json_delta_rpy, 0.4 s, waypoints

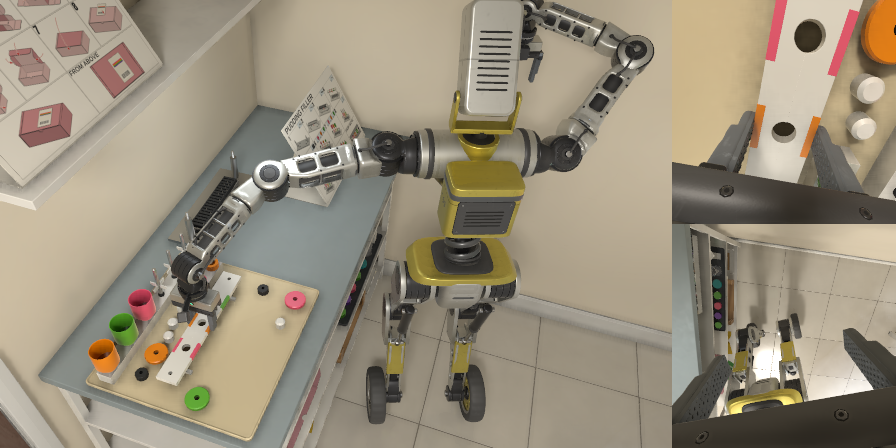R 365 -170 415, 0 0 -100, 0 -100 0, 110. L -221 697 52, 0 0 -100, 35 94 0, 54. Base. Camera -1093 406 1250, 71 -4 -70, -3 -100 2

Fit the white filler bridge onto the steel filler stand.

{"right": {"position": {"x": 0.2, "y": -0.5, "z": -0.2}}, "left": {"position": {"x": 1.1, "y": 0.2, "z": 99.9}, "rotation": {"roll": 0.0, "pitch": 0.1, "yaw": 0.0}, "grip": 0.40}, "base": {"forward": -0.1, "left": 0.0, "turn_left": 0.0}}
